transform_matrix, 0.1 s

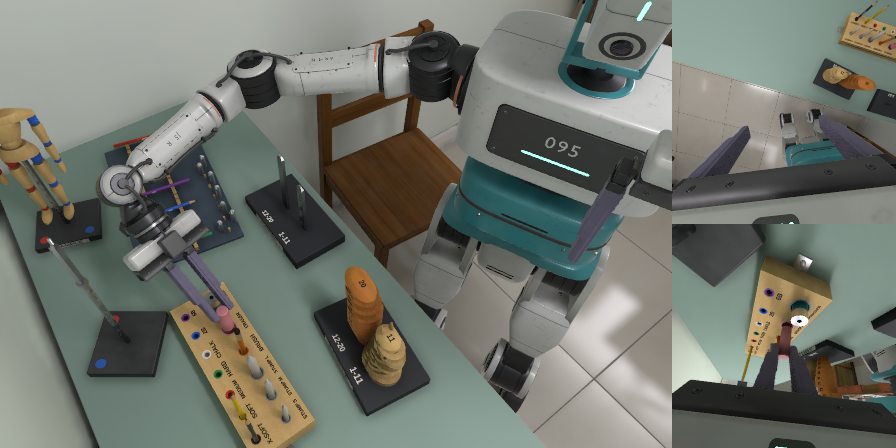R 512 -391 105, 12 69 -71, -99 17 0, 20. L 349 128 417, 0 0 -100, 0 -100 0, 128. Base. Camera 761 -12 884, -52 -31 -80, -51 86 0
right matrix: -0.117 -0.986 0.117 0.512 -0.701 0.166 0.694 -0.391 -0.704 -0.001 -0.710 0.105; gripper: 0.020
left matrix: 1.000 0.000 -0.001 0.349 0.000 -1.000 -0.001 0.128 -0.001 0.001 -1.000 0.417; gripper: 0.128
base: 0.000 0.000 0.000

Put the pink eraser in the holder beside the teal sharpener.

right matrix: -0.112 -0.986 0.123 0.510 -0.697 0.166 0.698 -0.390 -0.708 -0.007 -0.706 0.098; gripper: 0.015
